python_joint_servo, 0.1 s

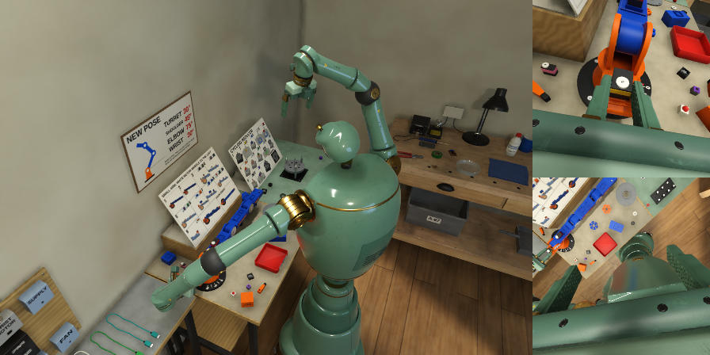R joints 162 -3 -99 56 -92 144 -172, 301 33 718, 19 0 -98, 0 -100 0, 110. L joints 20 77 -74 45 -142 -101 70, 283 553 102, 45 -78 -43, -86 -50 0, 26. Torso joints 408. Base. Camera -657 821 1354, 65 -44 -62, -56 -83 -1
right.servo_j([2.833, -0.050, -1.727, 0.983, -1.599, 2.516, -2.994])
right.gripper.move(0.110)
left.servo_j([0.344, 1.338, -1.294, 0.793, -2.477, -1.771, 1.221])
left.gripper.move(0.026)
torso.move(0.408)
base.move(0.000, 0.000, 0.000)

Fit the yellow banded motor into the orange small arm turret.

right.servo_j([2.834, -0.048, -1.726, 0.986, -1.599, 2.516, -2.993])
left.servo_j([0.341, 1.339, -1.295, 0.802, -2.481, -1.754, 1.200])
left.gripper.move(0.046)
